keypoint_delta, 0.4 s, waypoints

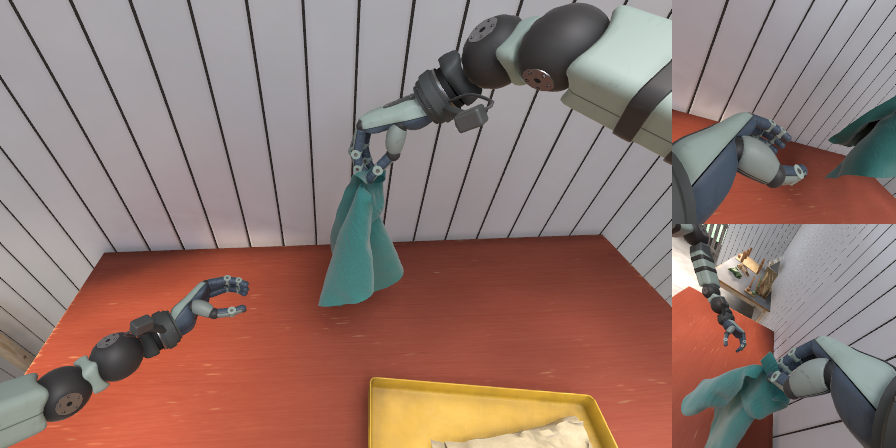R 46 253 386, -19 98 -11, -91 -13 38, 0, tips 19 35 103, 18 48 105, 6 45 104, -11 41 102. L -174 497 349, 98 14 12, 12 1 -99, 36, tips 13 -15 104, 18 -64 106, 3 -63 105, -11 -64 102. Base. Head -3 42. Camera 1541, 0 67 74, 100 0 0

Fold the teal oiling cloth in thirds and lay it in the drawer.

R500500503501499497500499493t500534478i498477488m498490494r500501500 L534490541503492497501492506t500500500i500500499m500500500r500500500 B500500500 E499500
